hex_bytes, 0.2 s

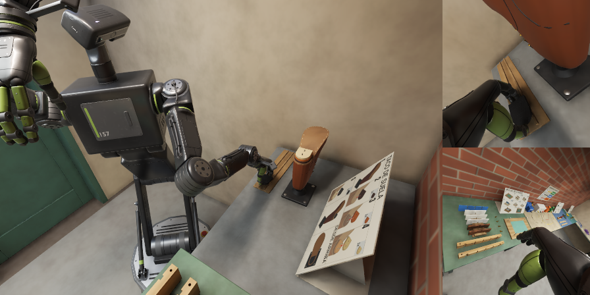R -335 174 376, 0 100 0, 10 0 -100, 96, tips 15 -12 123, 21 106 124, 4 106 125, -13 107 122, -28 104 102. L 125 741 779, -1 100 -1, -65 -1 -76, 52, tips 15 -12 124, 24 -79 125, 7 -80 125, -10 -41 58, -21 -40 53. Base. Camera 781, -6 58 81, 100 10 0

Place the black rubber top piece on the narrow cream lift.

8008008008008008000008008008008008008008008008008008008008008008008177FC61C7F38137D79BB8008008008008008008008008008008008007FA7F17F4800800800
